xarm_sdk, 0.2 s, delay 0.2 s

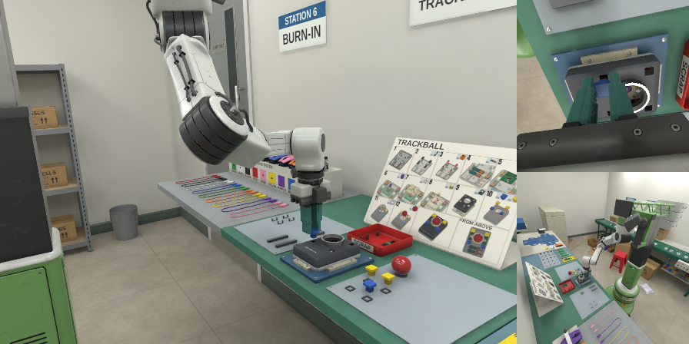R 571 -173 80, 0 0 -100, 100 2 0, 20. Base. Camera 15 -918 440, 47 86 -22, 87 -49 -5
arm.set_servo_cartesian([570.8, -173.2, 79.9, 179.9, 0.2, 91.0])
arm.set_gripper_position(178)
base.move(0.0, 0.0, 0.0)

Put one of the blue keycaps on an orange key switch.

arm.set_servo_cartesian([571.1, -173.3, 65.8, 179.8, 0.1, 91.0])
arm.set_gripper_position(91)
base.move(0.1, 0.0, 0.0)
